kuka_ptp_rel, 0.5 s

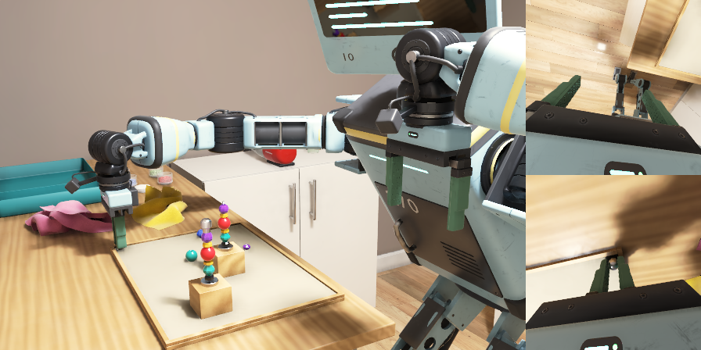R joints 123 35 -89 57 -90 92 -158, 662 -326 29, 0 0 -100, 0 -100 0, 17. L joints 152 60 -82 129 125 -105 75, 338 251 211, 0 -1 -100, 1 -100 1, 110. Torso joints 337. Base. Camera 835 784 445, -41 -88 -25, -90 43 -3

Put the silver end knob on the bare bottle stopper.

R: PTP_REL {A1 5.56, A2 1.10, A3 -1.31, A4 6.74, A5 3.36, A6 3.67, A7 5.80}
R: GRIP(0.0)
L: PTP_REL {A1 -2.04, A2 -3.72, A3 1.32, A4 2.65, A5 -6.13, A6 6.95, A7 -1.02}
L: GRIP(69.3)
SET_torso({t1 -1.3})
